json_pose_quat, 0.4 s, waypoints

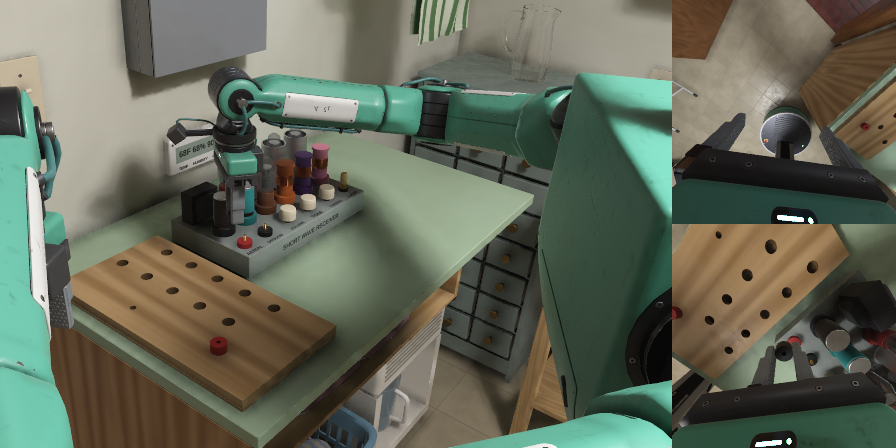R 588 -415 1029, 1 1 -100, 49 -87 0, 25. L 622 135 1165, 0 0 -100, 0 -100 0, 110. Base. Camera 310 555 1572, 9 -87 -49, -99 -14 6
{"right": {"position": [0.588, -0.415, 1.029], "rotation": [0.003, -0.968, -0.252, -0.004], "gripper": 0.025}, "left": {"position": [0.622, 0.135, 1.165], "rotation": [0.000, -1.000, 0.000, 0.001], "gripper": 0.110}, "base": [0.000, 0.000, 0.000]}

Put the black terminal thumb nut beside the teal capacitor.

{"right": {"position": [0.559, -0.478, 1.026], "rotation": [0.001, -0.942, -0.336, 0.000], "gripper": 0.000}, "left": {"rotation": [0.000, -1.000, 0.000, 0.000]}}
